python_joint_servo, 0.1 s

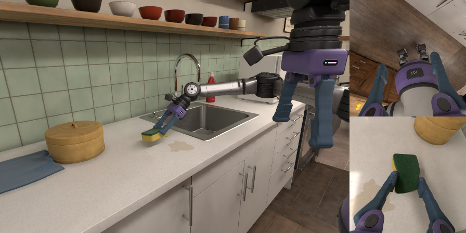R joints 98 67 -104 69 125 -45 -42, 647 -494 62, 65 37 -67, 49 -87 -1, 44. L joints 124 11 -87 90 -56 98 -97, 376 -8 247, 0 0 -100, 0 -100 0, 100. Torso joints 187. Camera 579 317 367, 1 -96 -30, -100 0 -1
right.servo_j([1.712, 1.178, -1.820, 1.211, 2.186, -0.778, -0.727])
right.gripper.move(0.044)
left.servo_j([2.169, 0.191, -1.524, 1.577, -0.977, 1.713, -1.697])
left.gripper.move(0.100)
torso.move(0.187)

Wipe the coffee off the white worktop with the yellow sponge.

right.servo_j([1.740, 1.067, -1.859, 1.171, 2.128, -0.720, -0.581])
right.gripper.move(0.043)
left.servo_j([2.169, 0.192, -1.524, 1.578, -0.977, 1.713, -1.697])
